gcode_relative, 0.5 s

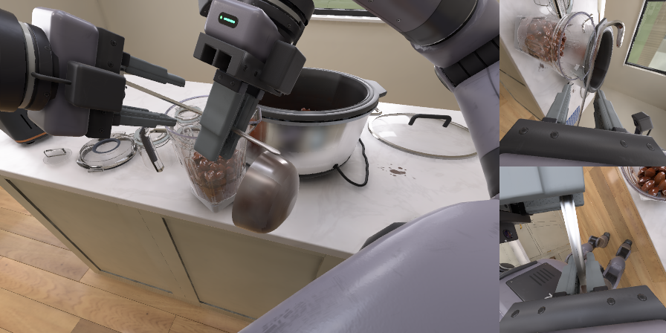R 321 -108 293, -7 51 -86, 38 -78 -49, 16. L 417 -83 313, 33 -79 -52, 22 -47 85, 40. Camera 131 -42 439, 65 -37 -67, -50 -87 0

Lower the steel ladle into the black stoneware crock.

T1 G91 G1 X24.1 Y-55.4 Z7.0 A-2.2 B-4.3 C-3.1 S0.0
T2 G91 G1 X-11.4 Y41.4 Z16.5 A2.5 B-3.1 C-0.6 S58.3
